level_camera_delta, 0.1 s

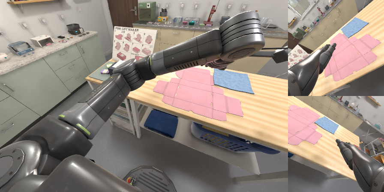R 611 333 114, -14 99 6, 46 2 89, 28, tips 55 104 74, 26 142 100, 4 153 102, -18 145 98, -40 123 85. L 256 276 326, 0 100 0, -41 0 -91, 29, tips 56 -104 74, 27 -143 97, 5 -153 102, -18 -145 97, -40 -124 84. Base. Head 24 44. Camera 1354, -2 73 68, 100 3 0

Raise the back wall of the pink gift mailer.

R501538536500501510500t500500500i500503496m500500500r500500500l500500500 L500500500500500500499t500500500i500500500m500500500r499500500l500501501 B500500500
